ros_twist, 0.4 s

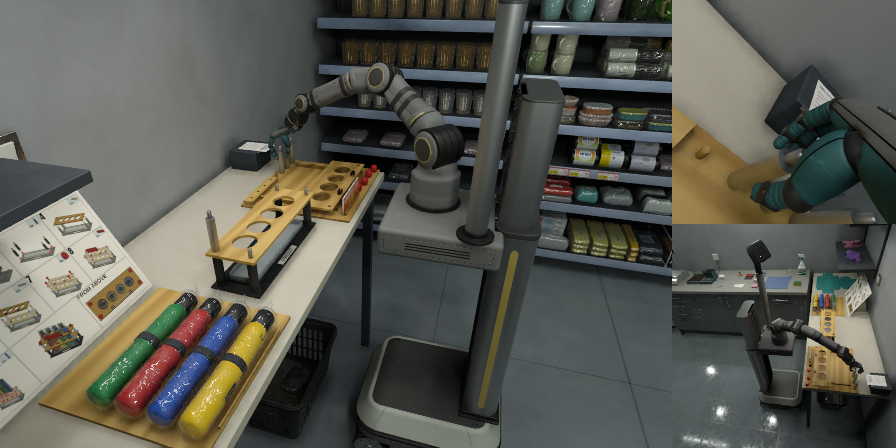R 624 -236 930, 0 0 -100, 100 -10 0, 36, tips 13 15 105, 18 63 105, 3 64 106. Base. Camera -28 1137 1524, 27 -82 -51, -95 -30 -2

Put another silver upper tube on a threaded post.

twist: {linear: {x: 0.000, y: 0.000, z: 0.000}, angular: {x: 0.00, y: 0.00, z: 0.00}}
gripper: {position: 0.023}
thumb: {thumb_x: 0.000, thumb_y: 0.016, thumb_z: 0.000}
index: {index_x: 0.000, index_y: -0.018, index_z: 0.000}
middle: {middle_x: 0.000, middle_y: -0.018, middle_z: 0.000}
cmd_vel: {linear: {x: 0.000, y: 0.000}, angular: {z: 0.000}}
